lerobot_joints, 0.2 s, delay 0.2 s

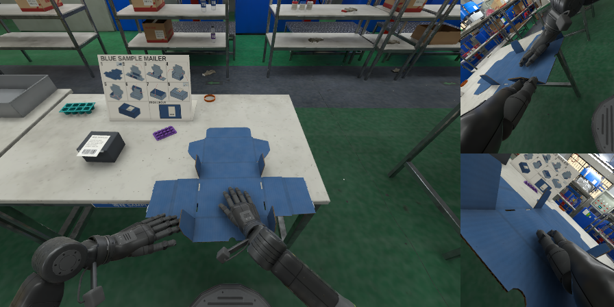R joints 1 19 -46 116 -15 -59 36, 358 -22 761, 23 7 -97, 91 33 24, 32, tips 56 104 74, 28 145 92, 4 156 98, -18 146 96, -40 123 85. L joints -28 28 12 135 58 -73 -33, 242 215 816, -1 -13 -99, -69 72 -9, 28, tips 55 -104 74, 26 -141 99, 5 -153 102, -18 -145 98, -40 -124 84. Torso joints 314. Base. Head 0 46. Camera 80 1 1404, 68 0 -73, 0 -100 0
{"right_j1.pos": 1.5, "right_j2.pos": 18.6, "right_j3.pos": -46.2, "right_j4.pos": 116.4, "right_j5.pos": -15.0, "right_j6.pos": -59.3, "right_j7.pos": 35.8, "right_grip.pos": 33, "right_thumb_x.pos": 56.0, "right_thumb_y.pos": 103.8, "right_thumb_z.pos": 74.3, "right_index_x.pos": 28.3, "right_index_y.pos": 145.2, "right_index_z.pos": 92.4, "right_middle_x.pos": 3.9, "right_middle_y.pos": 156.2, "right_middle_z.pos": 98.0, "right_ring_x.pos": -17.9, "right_ring_y.pos": 146.4, "right_ring_z.pos": 95.9, "right_little_x.pos": -39.9, "right_little_y.pos": 122.9, "right_little_z.pos": 85.2, "left_j1.pos": -27.9, "left_j2.pos": 27.7, "left_j3.pos": 11.6, "left_j4.pos": 135.4, "left_j5.pos": 58.4, "left_j6.pos": -72.9, "left_j7.pos": -32.6, "left_grip.pos": 29, "left_thumb_x.pos": 55.1, "left_thumb_y.pos": -103.7, "left_thumb_z.pos": 74.5, "left_index_x.pos": 25.9, "left_index_y.pos": -140.7, "left_index_z.pos": 99.3, "left_middle_x.pos": 4.6, "left_middle_y.pos": -153.3, "left_middle_z.pos": 102.2, "left_ring_x.pos": -17.6, "left_ring_y.pos": -144.5, "left_ring_z.pos": 97.8, "left_little_x.pos": -40.2, "left_little_y.pos": -124.2, "left_little_z.pos": 83.9, "t1.pos": 313.6, "forward.pos": 0.0, "left.pos": 0.0, "turn_left.pos": 0.0, "pan.pos": 0.1, "tilt.pos": 45.9}

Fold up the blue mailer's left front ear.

{"right_j1.pos": 2.1, "right_j2.pos": 18.5, "right_j3.pos": -46.3, "right_j4.pos": 115.8, "right_j5.pos": -12.8, "right_j6.pos": -61.1, "right_j7.pos": 35.0, "right_grip.pos": 17, "right_thumb_x.pos": 56.0, "right_thumb_y.pos": 103.9, "right_thumb_z.pos": 74.3, "right_index_x.pos": 26.8, "right_index_y.pos": 142.0, "right_index_z.pos": 98.7, "right_middle_x.pos": 5.9, "right_middle_y.pos": 143.8, "right_middle_z.pos": 111.0, "right_ring_x.pos": -17.9, "right_ring_y.pos": 138.7, "right_ring_z.pos": 103.6, "right_little_x.pos": -39.9, "right_little_y.pos": 122.9, "right_little_z.pos": 85.2, "left_j1.pos": -12.1, "left_j2.pos": 32.2, "left_j3.pos": -1.3, "left_j4.pos": 131.4, "left_j5.pos": 60.3, "left_j6.pos": -80.6, "left_j7.pos": -32.2, "left_grip.pos": 31, "left_thumb_x.pos": 55.2, "left_thumb_y.pos": -103.7, "left_thumb_z.pos": 74.5, "left_index_x.pos": 26.9, "left_index_y.pos": -144.7, "left_index_z.pos": 95.3, "left_middle_x.pos": 4.5, "left_middle_y.pos": -153.4, "left_middle_z.pos": 102.0, "left_ring_x.pos": -17.5, "left_ring_y.pos": -144.4, "left_ring_z.pos": 98.0, "left_little_x.pos": -40.2, "left_little_y.pos": -124.4, "left_little_z.pos": 83.9, "t1.pos": 313.3, "forward.pos": 0.0, "left.pos": 0.0, "turn_left.pos": 0.0, "pan.pos": 0.1, "tilt.pos": 45.9}
